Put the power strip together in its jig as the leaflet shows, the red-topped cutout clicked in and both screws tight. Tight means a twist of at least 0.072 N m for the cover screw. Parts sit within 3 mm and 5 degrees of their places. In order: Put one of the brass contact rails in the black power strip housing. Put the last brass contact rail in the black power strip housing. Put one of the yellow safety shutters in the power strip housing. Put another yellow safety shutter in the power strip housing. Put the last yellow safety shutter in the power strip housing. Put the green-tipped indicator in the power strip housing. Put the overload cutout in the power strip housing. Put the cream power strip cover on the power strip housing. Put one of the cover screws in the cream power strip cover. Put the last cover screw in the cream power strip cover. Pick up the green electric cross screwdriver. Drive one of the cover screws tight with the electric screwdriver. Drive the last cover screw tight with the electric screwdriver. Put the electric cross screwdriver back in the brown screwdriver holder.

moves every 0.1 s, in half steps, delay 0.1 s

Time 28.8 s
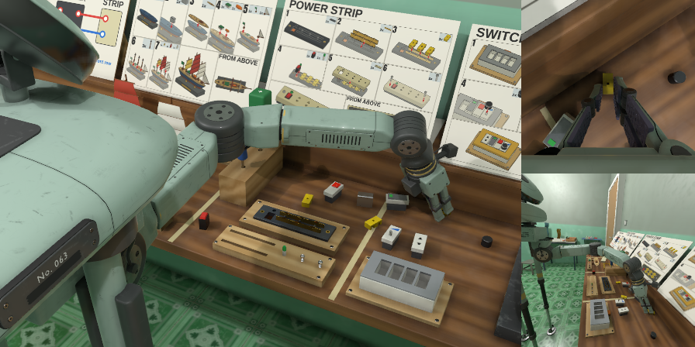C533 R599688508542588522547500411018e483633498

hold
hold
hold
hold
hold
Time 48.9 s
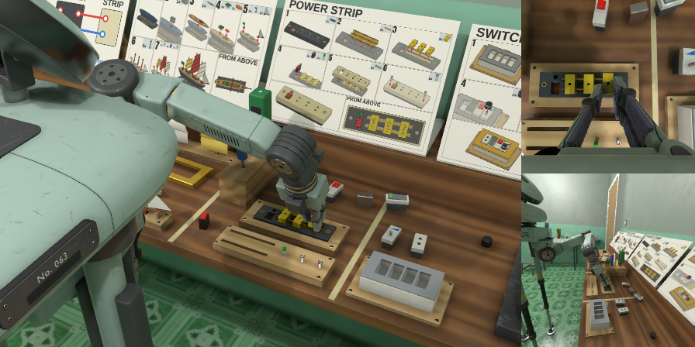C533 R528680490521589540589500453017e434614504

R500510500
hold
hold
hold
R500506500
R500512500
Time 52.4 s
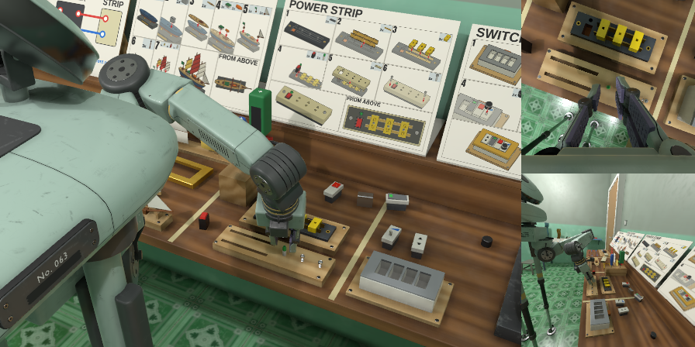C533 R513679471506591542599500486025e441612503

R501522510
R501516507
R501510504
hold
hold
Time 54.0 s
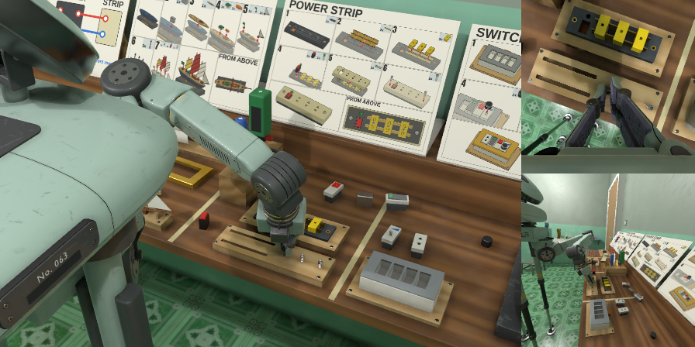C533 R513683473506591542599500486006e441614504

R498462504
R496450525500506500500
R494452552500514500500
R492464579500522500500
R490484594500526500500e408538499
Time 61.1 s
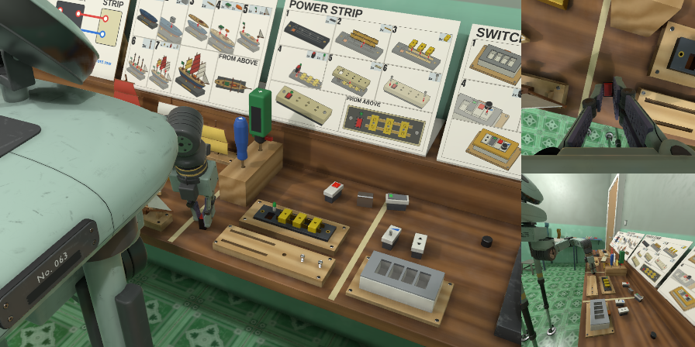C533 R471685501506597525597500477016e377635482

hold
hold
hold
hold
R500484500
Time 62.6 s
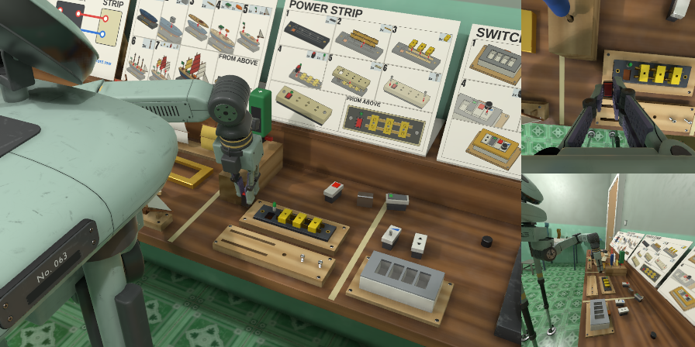C533 R497672503510597523592501460015e399623496

R552532503501510499500e545522524
R527532502501506499500e524522513
R510524502
R500512500
hold
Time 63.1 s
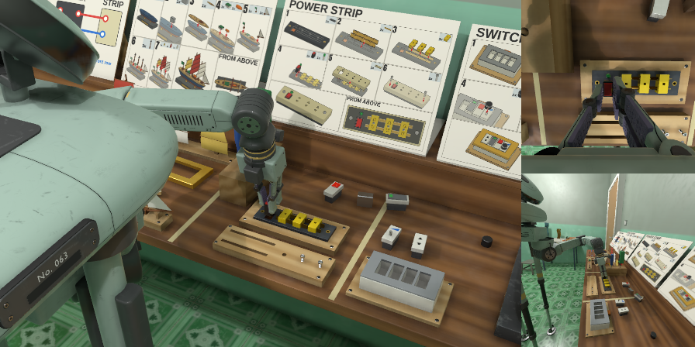C533 R506679504512597523589500454015e410627502

hold
R500500500
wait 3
R500508500
R500516500
R500518500500498500500
R500516500
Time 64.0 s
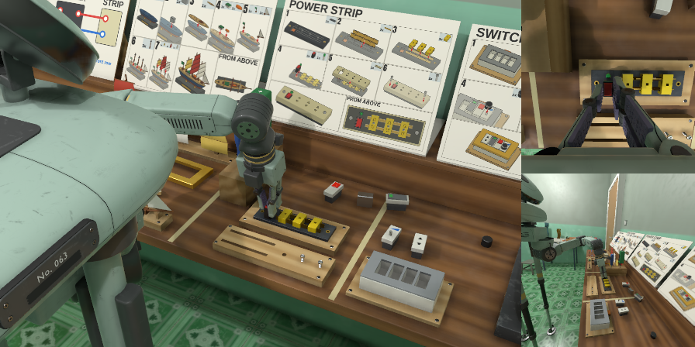C533 R506681504512597523589500454015e409628502

hold
hold
R500504500
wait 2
R500508500
R500512500
R500516500
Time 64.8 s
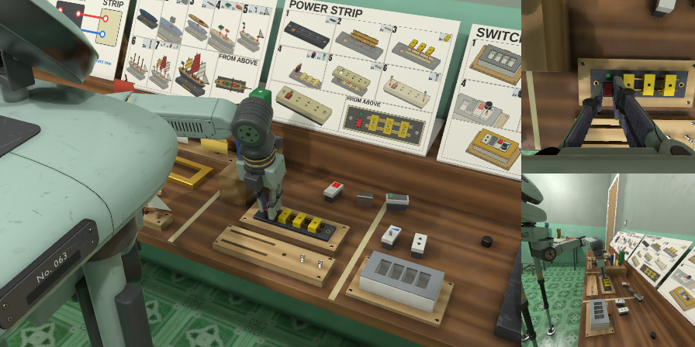C533 R506682503512596523589500455015e409629502

R500518500
R500518500
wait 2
R500510500
R500504500
R500502500
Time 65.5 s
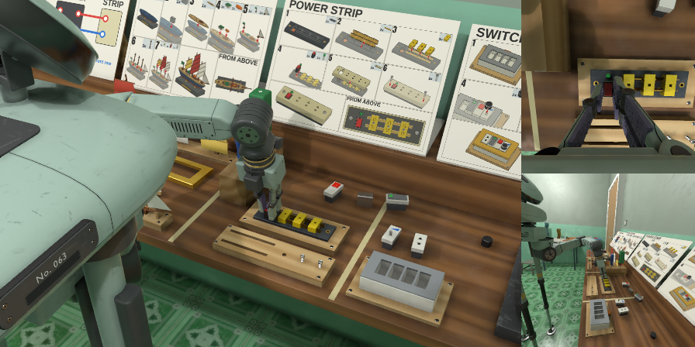C533 R506683503512596523589500455015e409629502

hold
hold
R500502500500500500510
R500502500500500500506
hold
hold
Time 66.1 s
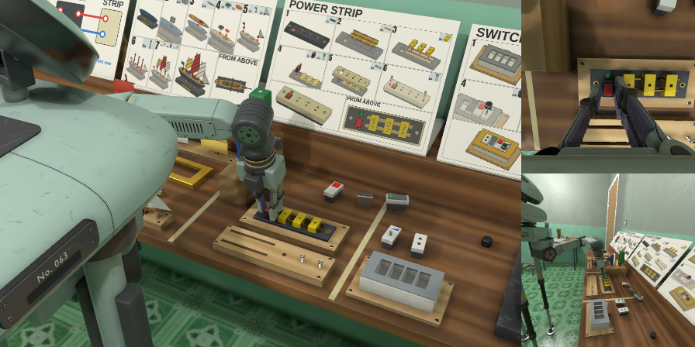C533 R506683503512597523589500455021e409629502

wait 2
R499482496
R490464493
R465456497501492499500
R438458507503482500500
R416464516503474500500
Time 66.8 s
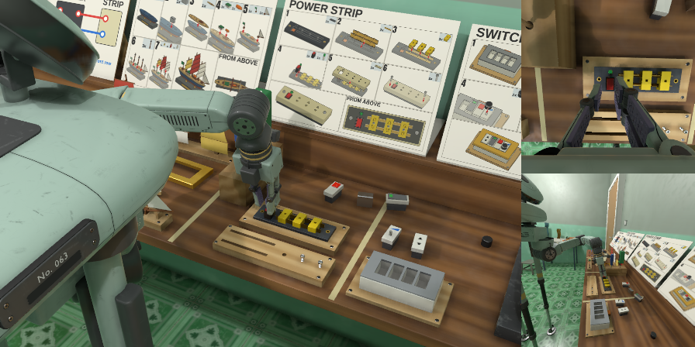C533 R503677503512596524590500457021e406626500

R403470522504470499540
R399476529504468499540e414502446
R400480536504468499540e421508445
R404486544504468502540
R406492552504468502539
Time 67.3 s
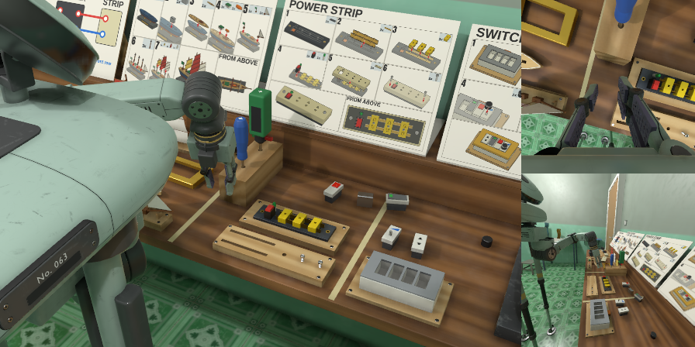C533 R478669509506595530598499482037e385625487

R409498558504468502500
R410500562506466503500
R412502567506466503500
R416502565506466503500
R417504570507466502500
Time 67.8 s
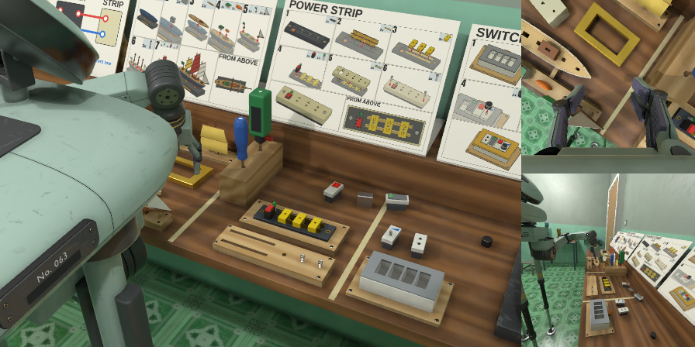C533 R453668525495594534599501513076e372626474

R419506571507468502500
R423510573504470502500
R427512574504470502500e499512501
R430516580506470503500
R434518581506470503500
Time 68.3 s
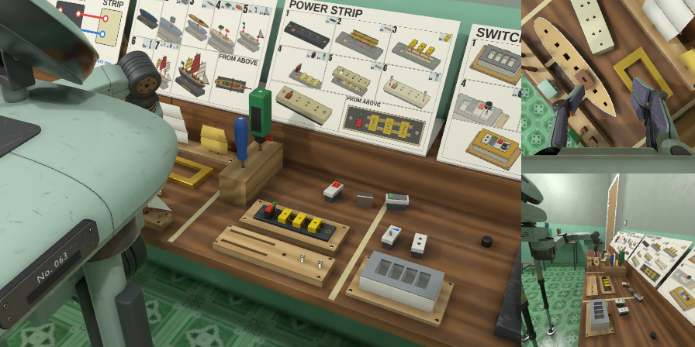C533 R431670544484593534591500542076e369627471

R438520583506470503500
R442522582506472503500
R449524578506476503500
R461520567506480503500
R474514549506486503500
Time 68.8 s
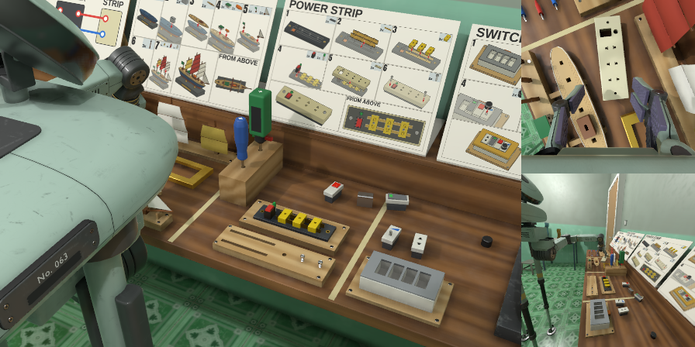C533 R414676565473591531576501565076e373629477

R485510533504490502500
R495504515
R500500506
hold
hold
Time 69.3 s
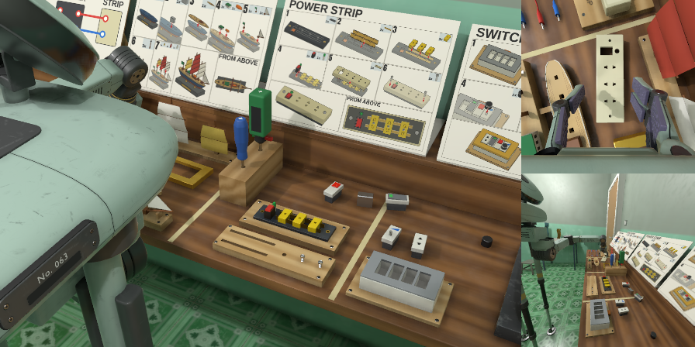C533 R410678573469590531571500571076e376630480

hold
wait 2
R497516508
R492530515500498500500
R490538518
R490536515
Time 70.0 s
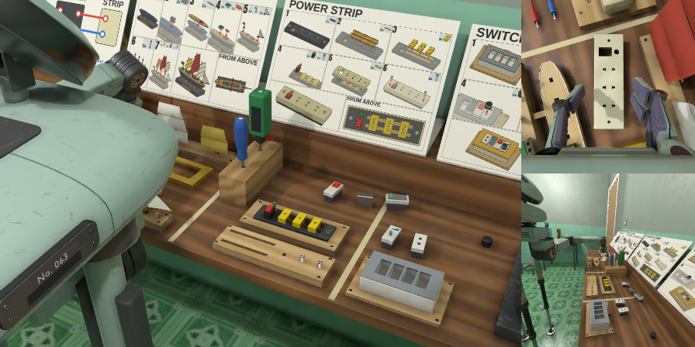C533 R409682575469590531570500571076e377632481

R490532512
R490526510
R494516505
hold
R500500500
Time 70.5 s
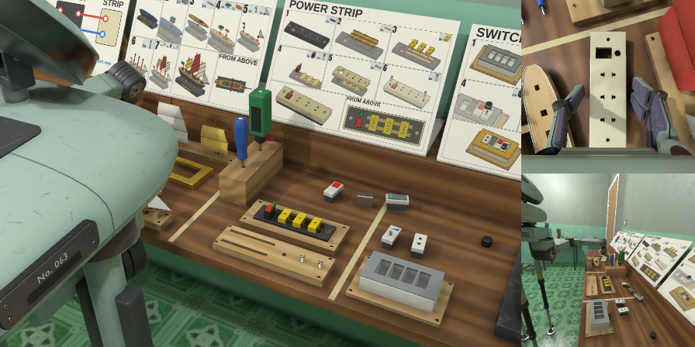C533 R406689578469590531570500571076e377636482

hold
R500500500500500500460
R500500500500500500460
R500500500500500500460
R500500500500500500460
R500500500500500500460
R500500500500500500490
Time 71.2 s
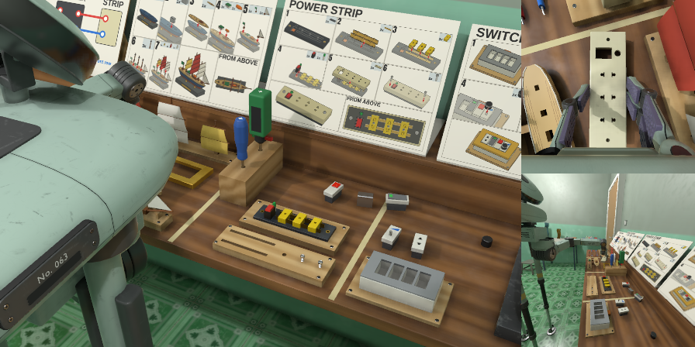C533 R406689578469590531570500571057e377636482

R500500500500500500490
R500500500500500500490
hold
hold
R500482500
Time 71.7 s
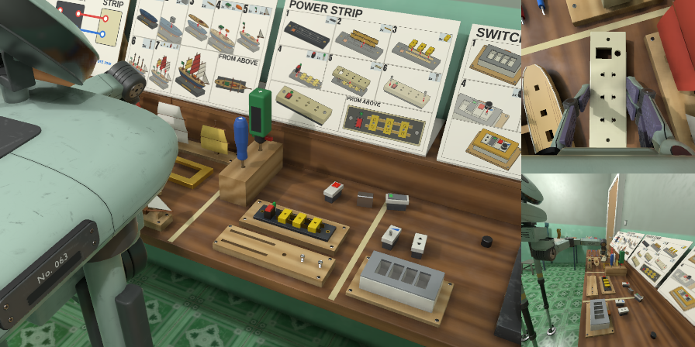C533 R406689578469590531570500571056e377636482

R501460499
R503436492499500499500
R508426482497498497500
R520424460495498494500
R532428437490496493500
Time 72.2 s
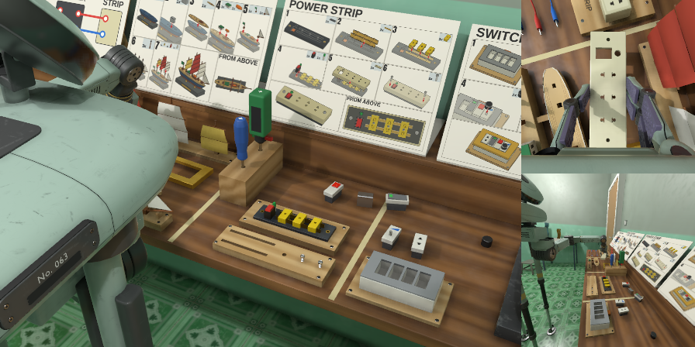C533 R407677576470590530570499571056e377630481

R533430425489496491500
R535430420489496488500e491446473
R539434422489494488500e494442470
R541438423488494490500
R546444424488496490500
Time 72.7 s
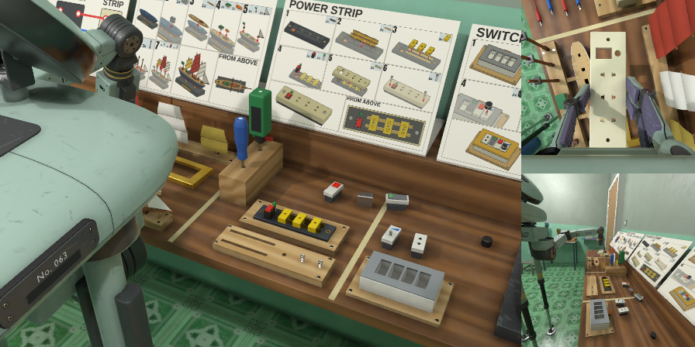C533 R418656555478595521567499574056e374616473

R550450428490496490500
R559456431493494493500
R564464431492494494500
R571472436493494496500
R578478437496494496500
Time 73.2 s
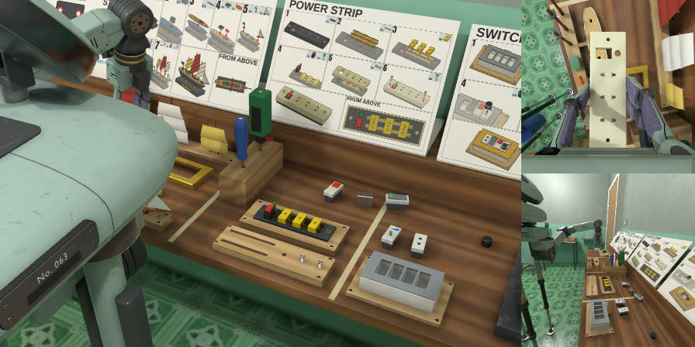C533 R431645537483597515564500577056e376610472

R584486440497494497500
R588492442497492497500e536480527
R594498445497492497500
R597502445499494499500
R595506449500494500500e560486540
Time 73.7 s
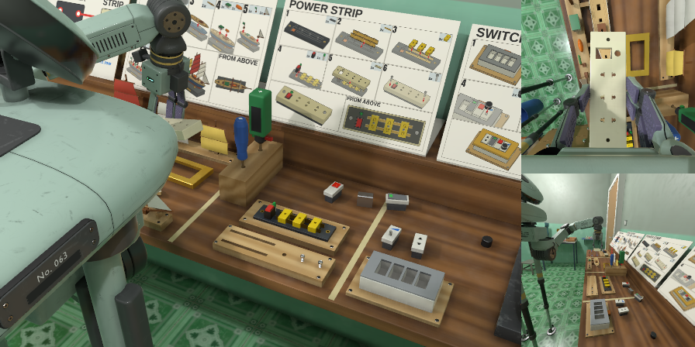C533 R454641522484598512559500581056e384603477

R593510456500494500500e565490543
R595516463501494501500e572484539
R592522466503494503500
R589528472503494503500
R588532477503494506500
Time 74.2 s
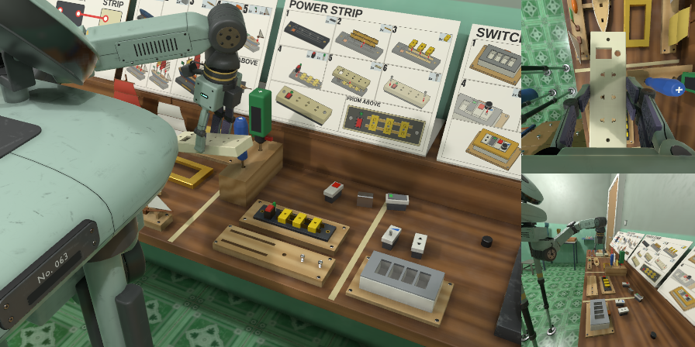C533 R481645509481597512554500584056e407597488

R587538484504496507500e594504538
R585544489505496506500e595518540
R585552494507496507500e599516533
R585558500507496510500e605516525
R583562504507496510500
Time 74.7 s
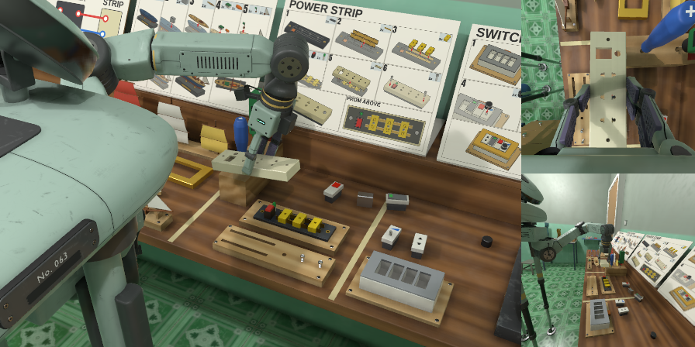C533 R503656506473595514550501587056e429598496

R580564510508496509500
R572558509508498509500
R562552508508498509500
R547538506505498506500
R530524505503500503500
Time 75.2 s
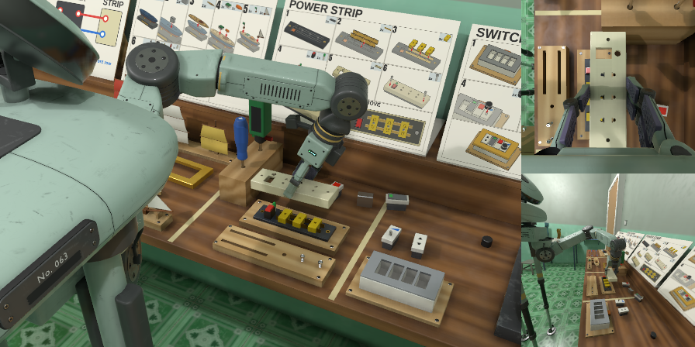C533 R523672508463591519547501588056e456605499

R513512505
hold
hold
hold
hold
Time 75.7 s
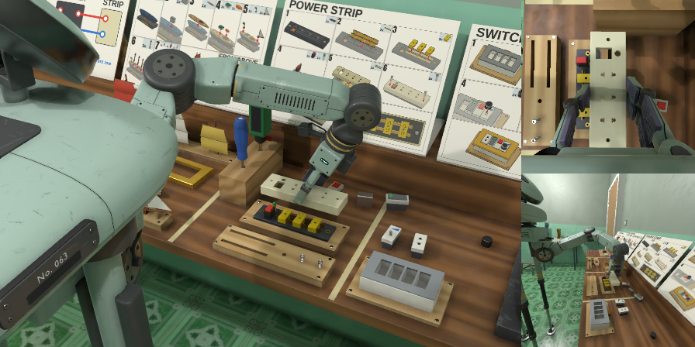C533 R527675509462590520547500588056e461607499

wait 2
R492502486
R483504470
R477506458501498499500
R476510457
R484518468500500500500
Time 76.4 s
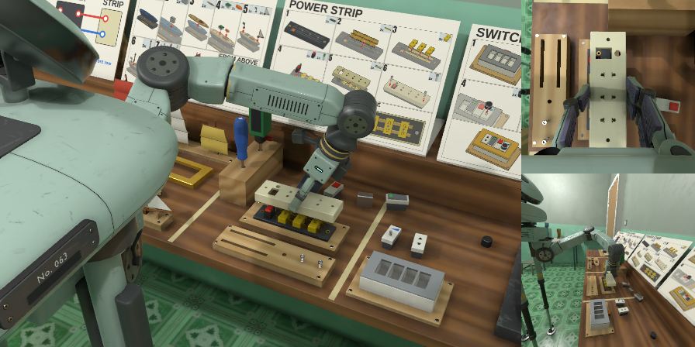C533 R523676502462590521546499589056e458606499

R492524486
R497528494
R500526500
R500522500
R500518500
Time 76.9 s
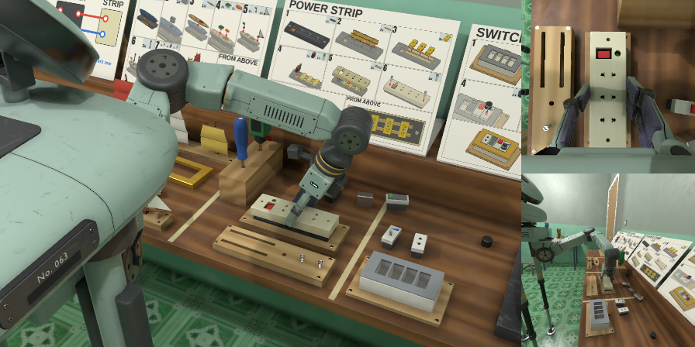C533 R521683499462590521546499589056e457608500

R500510500
hold
hold
R500502500499500499510
R500502500499500499509
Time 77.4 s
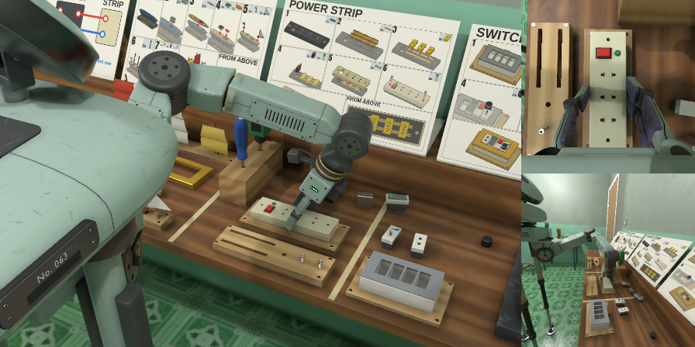C533 R521684499461590521547499589056e458609500

hold
hold
hold
hold
R507482496
R514466492
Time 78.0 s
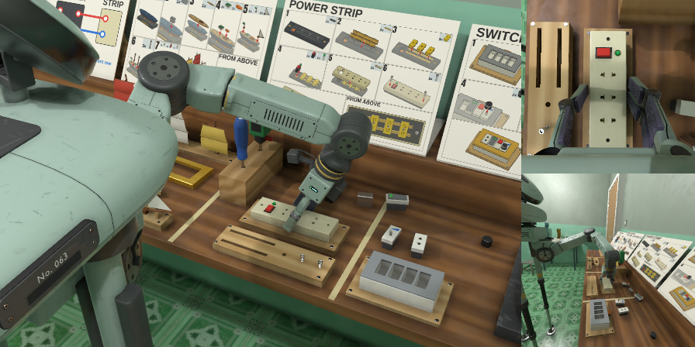C533 R521685499462590520547500589065e458609501

R516460488500508500500e507488493
R513466488499518499500
R507478488497528497500
R502490490497534497460
R499496490497536497460
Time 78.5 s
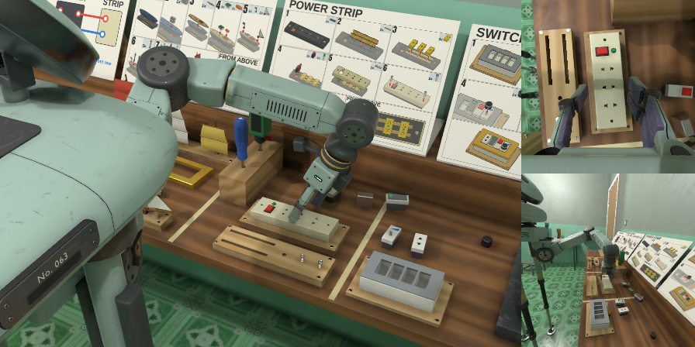C533 R525676496466591524557500582065e458606499

R499498490494538497460
R499496490494538497464
R499496490494536497500
R499496487496536498500
R499498487496536498500
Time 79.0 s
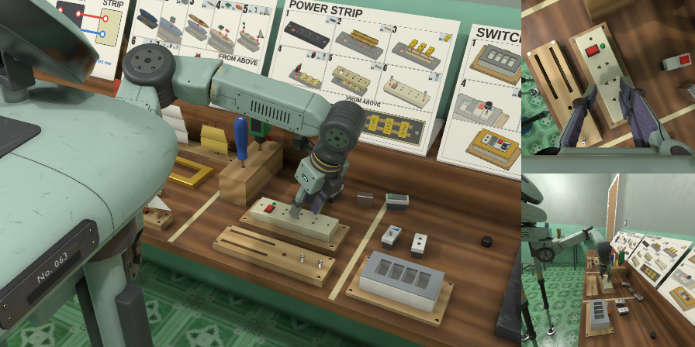C533 R524675493478593530581501558032e452605500

R499498490494536497500
R499498490494536497500
R499498490496538498500
R500498489496538498500
R499498487494536500500
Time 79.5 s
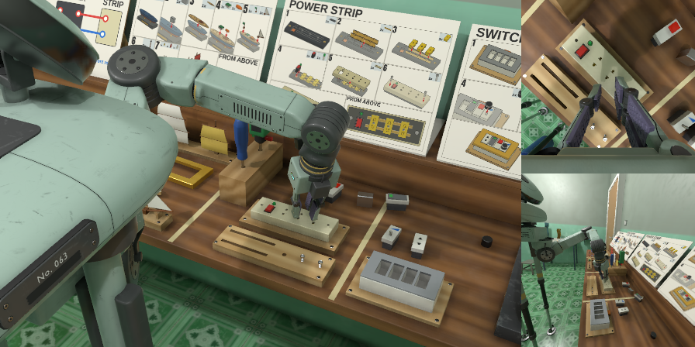C533 R524674490491594532596501527022e445606501

R498498489494536500500e477518508
R499500490494536500500e476522509
R499500490494536500500
R499500487494536500500
R499498487496536501500
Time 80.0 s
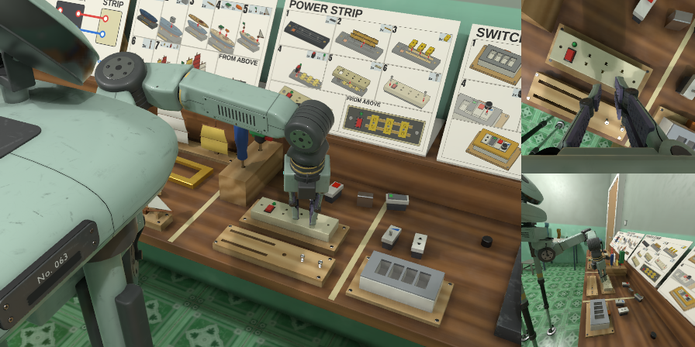C533 R524674487502596528600501492022e439610503

R498500489494536503500
R499500490494536503500
R499500490494536503500
R499502487496538501500
R499502487496536501500
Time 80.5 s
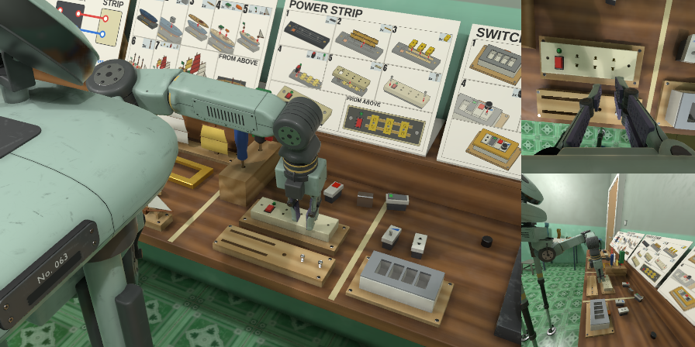C533 R524674484509597521591501459022e434615504

R498500489496536504500
R498502489496536504500
R498502489496536504500
R498502489496536504500
R500502489496536504500
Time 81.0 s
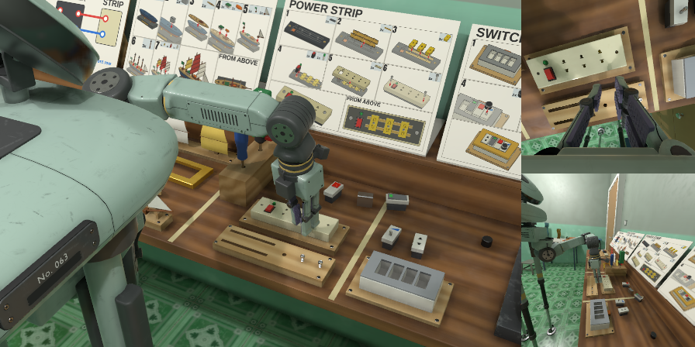C533 R523674481512598514572501430022e431619505

R499502487498538504500
R498502489498538504500
R498504489497536506500
R498504489497536506500
R498504489498536504500e507518504
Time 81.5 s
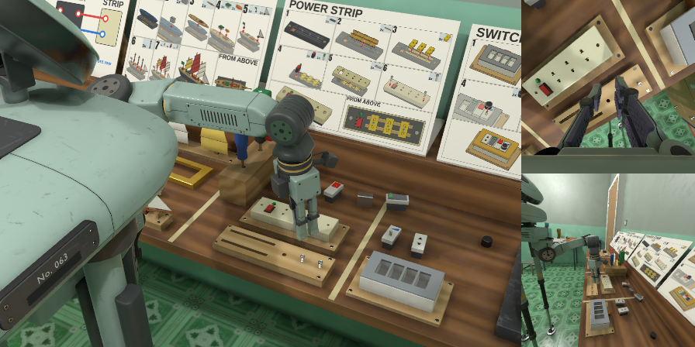C533 R523675478512599507543501410022e432623506

R498504489498536504500e510520505
R498504489500538506500
R498504489500538506500
R498504489500536506500
R498504489500536506500
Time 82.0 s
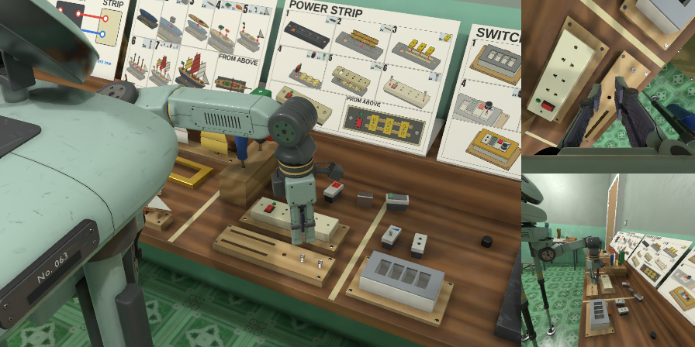C533 R522676474508600502510501400022e434627507

R498504489500536506500
R498506489500536506500
R498506489500536506500
R498504489500536506500
R499504490501532504500
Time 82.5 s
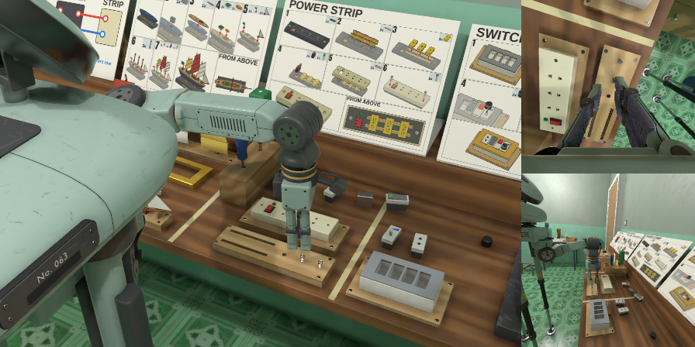C533 R521677471504600500475501403022e437629508

R499504493501528504500
R497504494500520503500
R499502496500512503500
hold
hold
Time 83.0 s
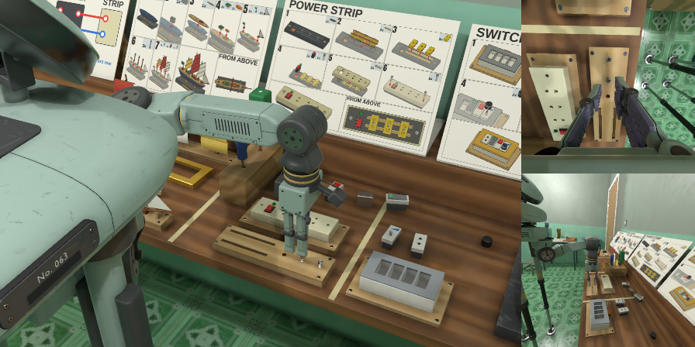C533 R521678469500600500454500411022e440630508

hold
hold
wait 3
R500514500
R500526500
R500530500
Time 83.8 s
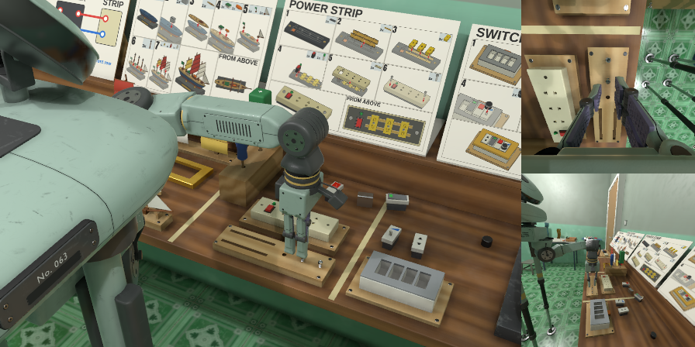C533 R521680469500600500454500411022e440630508

R500524500
R500514500
hold
hold
R500500500500500500478
hold
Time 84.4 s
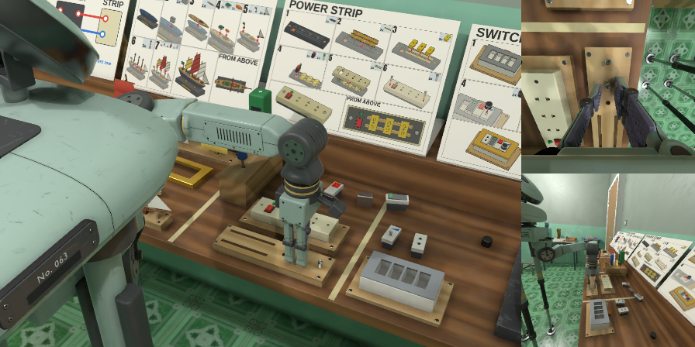C533 R521684469500600500454500411022e440632508

hold
hold
hold
hold
hold
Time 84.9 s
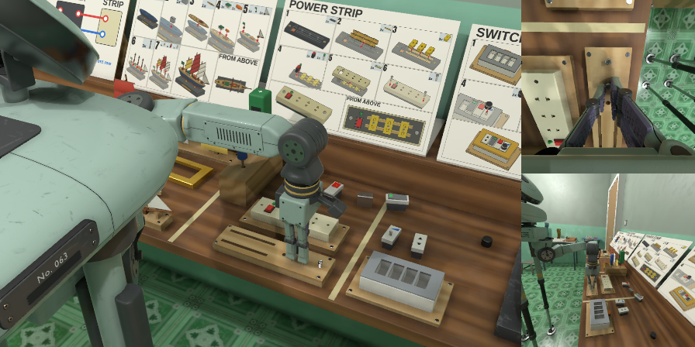C533 R521684469500600500454500411008e440633508

hold
hold
hold
R500482500
R499464501
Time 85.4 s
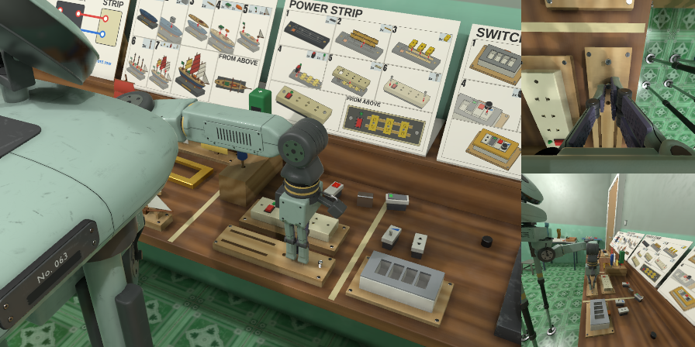C533 R521684469500600500454500411008e440633508

R493448512
R486442529e472462493
R473448556e448454488
R462466577
R458482589
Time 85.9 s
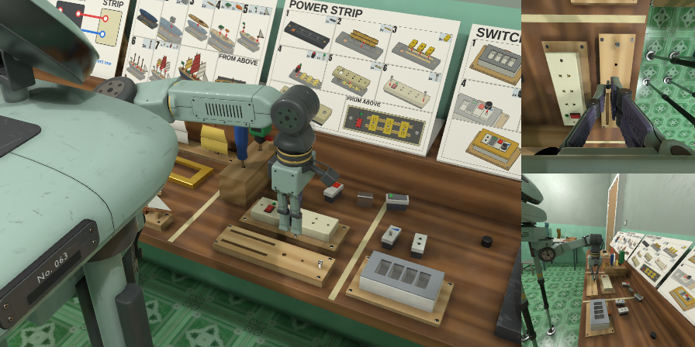C533 R516671478500600500454500411008e434624507

R456494593e430482484
R456502593e436478481
R456506591
R461516578
R468522563
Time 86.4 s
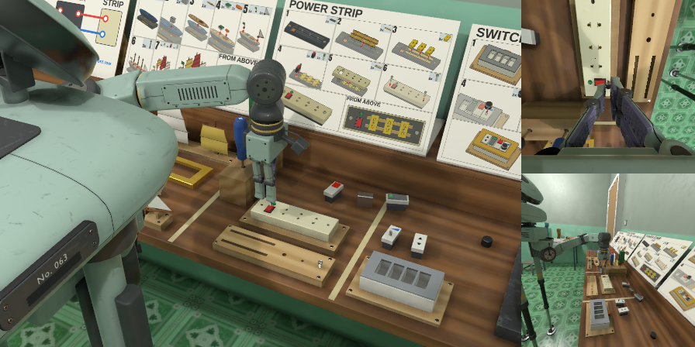C533 R504670502500600499454499411008e416623503

R482524539
R494520517
R498512504
hold
hold
